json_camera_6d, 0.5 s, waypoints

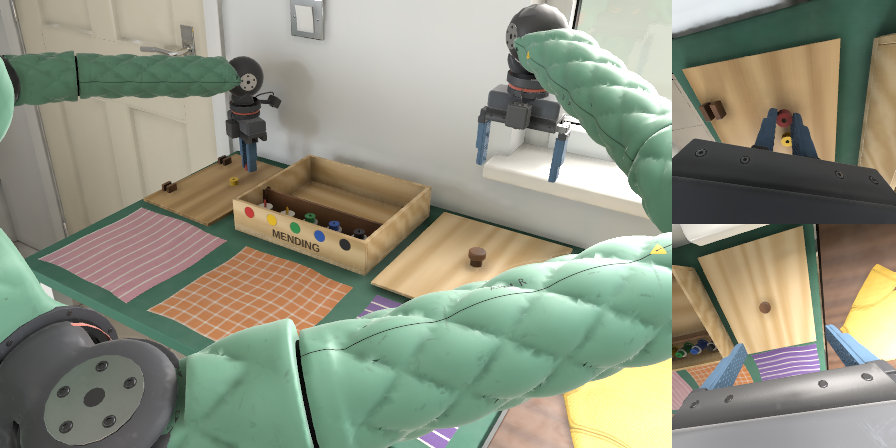R 294 -96 1055, 0 87 50, 84 27 -47, 110. L -203 -140 1519, -1 87 49, 53 42 -74, 20. Base. Camera 671, 0 -87 -50
{"right": {"position": [0.294, -0.096, 1.055], "rotation": [0.543, -0.414, 0.730, 0.839, 0.273, -0.470], "gripper": 0.110}, "left": {"position": [-0.203, -0.140, 1.519], "rotation": [0.847, -0.258, 0.464, 0.531, 0.421, -0.735], "gripper": 0.020}, "base": [0.000, 0.000, 0.000]}

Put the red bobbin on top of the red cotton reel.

{"right": {"position": [0.294, -0.096, 1.055], "rotation": [0.543, -0.414, 0.730, 0.839, 0.273, -0.470], "gripper": 0.110}, "left": {"position": [-0.198, -0.190, 1.472], "rotation": [0.862, -0.247, 0.442, 0.507, 0.430, -0.747], "gripper": 0.014}, "base": [0.000, 0.000, 0.000]}
